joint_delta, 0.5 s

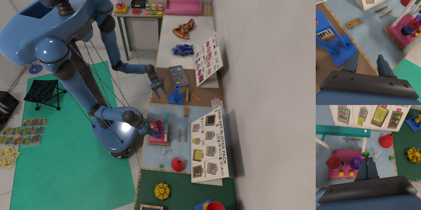R joints 5 2 117 7 -78 149, 575 -225 150, 65 5 -76, 37 -89 26, 7. L joints -6 -8 119 16 -75 155, 503 117 104, 55 -34 -77, -53 -85 0, 54. Torso joints 694. Base. Camera 779 -629 1191, -21 50 -84, 94 35 -3

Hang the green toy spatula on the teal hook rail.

R460482502554548666494 B500500500
